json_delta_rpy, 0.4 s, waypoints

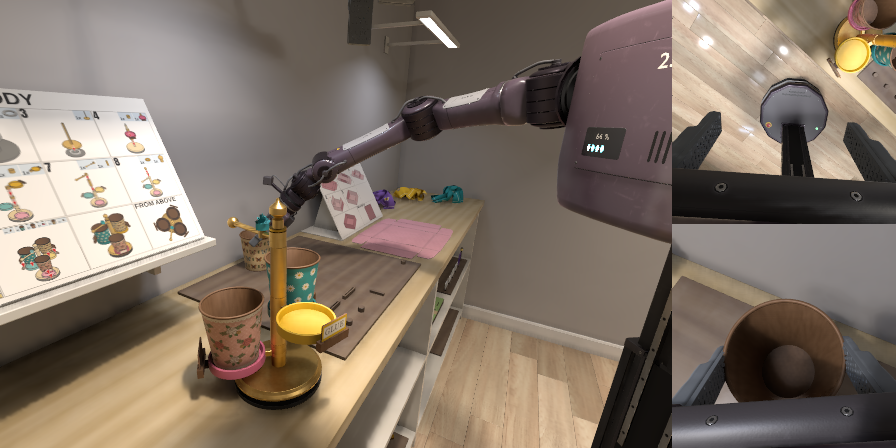R 660 -576 106, 66 -6 -75, -9 -100 0, 95. L 499 116 521, 0 0 -100, 0 -100 0, 110. Base. Camera 557 398 443, -12 -95 -29, -99 12 4

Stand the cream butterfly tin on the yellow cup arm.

{"right": {"position": {"x": 0.3, "y": 2.1, "z": 47.4}, "rotation": {"roll": 0.1, "pitch": 0.0, "yaw": 0.4}, "grip": 0.77}, "left": {"position": {"x": 0.2, "y": -0.3, "z": 0.1}, "rotation": {"roll": -0.1, "pitch": 0.0, "yaw": 0.0}}, "base": {"forward": 0.0, "left": -0.2, "turn_left": 0.0}}
